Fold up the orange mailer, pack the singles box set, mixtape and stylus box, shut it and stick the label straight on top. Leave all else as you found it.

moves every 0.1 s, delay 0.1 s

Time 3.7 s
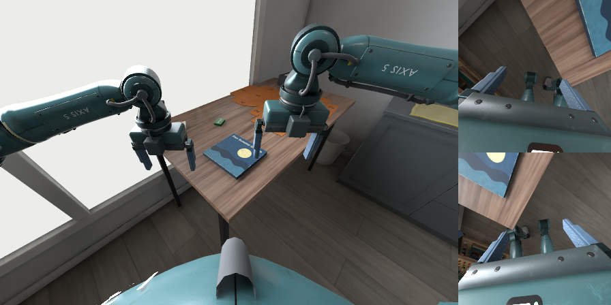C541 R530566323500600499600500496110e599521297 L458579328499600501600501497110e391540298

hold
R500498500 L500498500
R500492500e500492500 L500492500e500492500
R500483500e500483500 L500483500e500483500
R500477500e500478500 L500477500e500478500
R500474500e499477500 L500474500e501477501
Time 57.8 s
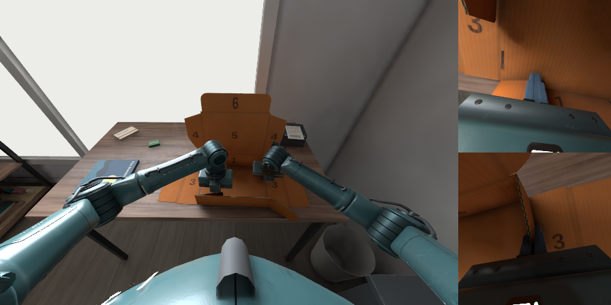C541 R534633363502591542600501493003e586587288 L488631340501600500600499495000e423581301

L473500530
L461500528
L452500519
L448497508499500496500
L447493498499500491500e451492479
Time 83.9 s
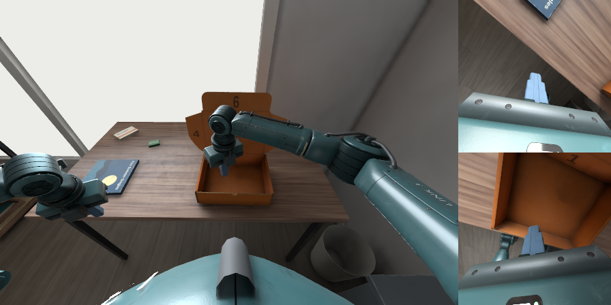C541 R494607344499600503587499550000e562556310 L406606310490597521590500543000e363538244

L494502497
hold
hold
L500500500
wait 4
R500499500 L500499500
hold
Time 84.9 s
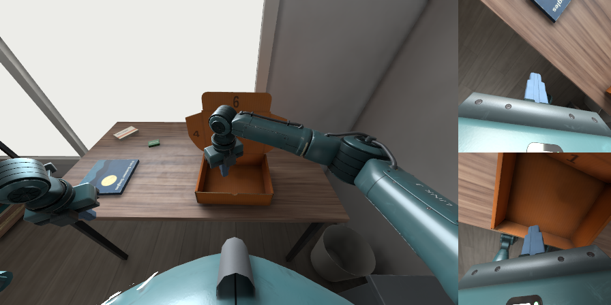C541 R494607344499600503587499550000e562556310 L403606308490597522590499544000e363535239

hold
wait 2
B500503497
B500507494
B500511491
B500514489
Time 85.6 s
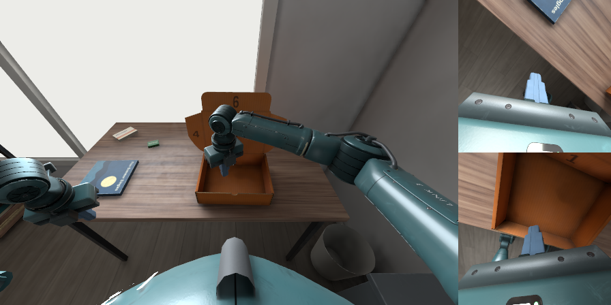C541 R494607344499600503587499550000e562556311 L403606308490597522590499544000e363535239

B500518486
B500521484
B500524481
B500526479
B500529477
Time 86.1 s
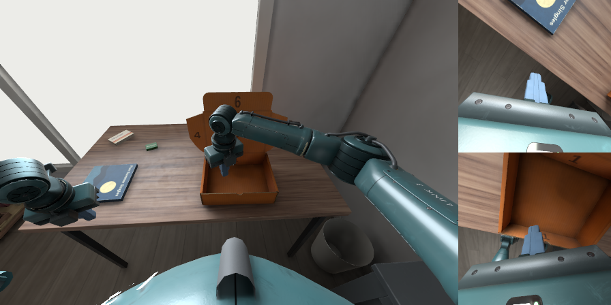C541 R494607344499600503587499550000e563556311 L403606308490597522590499544000e364535238

B500531475
B501533474
B501534472
B501536471
B500537470
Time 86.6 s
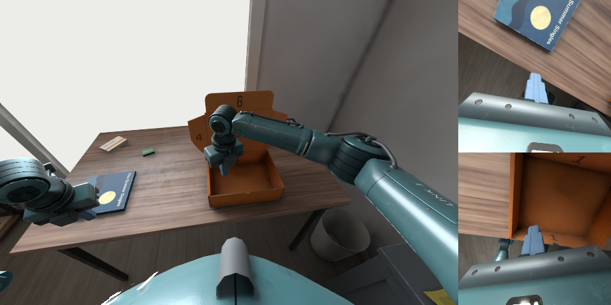C541 R494607344499600503587499550000e563556311 L403606308490597522590499544000e365535238

B500538470
B501538470
B501538470
B501538469
B501537470
